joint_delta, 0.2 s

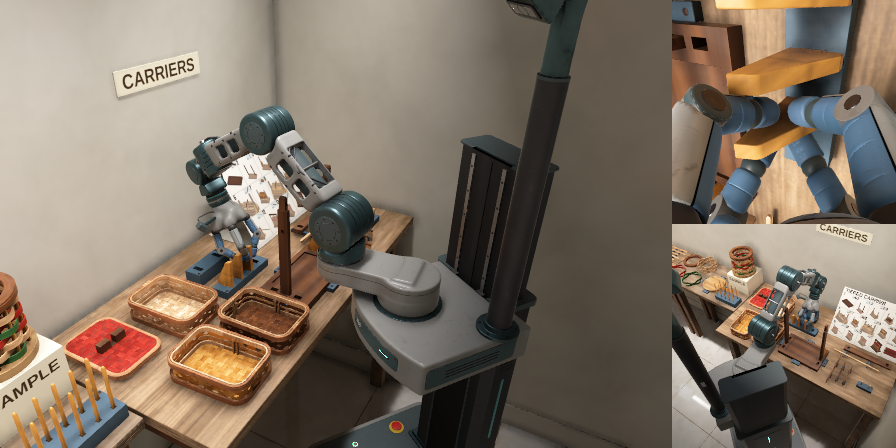R joints 49 10 42 88 12 75 28, 312 -424 872, -27 34 -90, -18 -94 -31, 17, tips 0 -18 156, 18 0 157, 0 18 157, -18 0 157. Torso joints 584. Base. Camera 631 763 1646, -39 -78 -49, -90 44 2

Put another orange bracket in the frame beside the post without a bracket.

R502496490499506511495485t500513494i477500487m500477487r521500488 B500500500
